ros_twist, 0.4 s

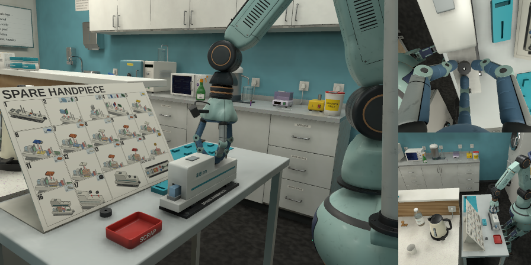R 317 120 94, 1 9 -100, 74 -67 -6, 29, tips 0 -23 147, 19 11 146, -20 11 147. Base. Camera -75 800 327, 53 -82 -22, -83 -55 4

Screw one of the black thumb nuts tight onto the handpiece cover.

twist: {linear: {x: -0.002, y: 0.002, z: -0.012}, angular: {x: -0.02, y: -0.11, z: 1.17}}
gripper: {position: 0.007}
thumb: {thumb_x: 0.000, thumb_y: 0.016, thumb_z: -0.001}
index: {index_x: -0.017, index_y: -0.008, index_z: -0.003}
middle: {middle_x: 0.019, middle_y: -0.011, middle_z: -0.005}
cmd_vel: {linear: {x: 0.000, y: 0.000}, angular: {z: 0.000}}
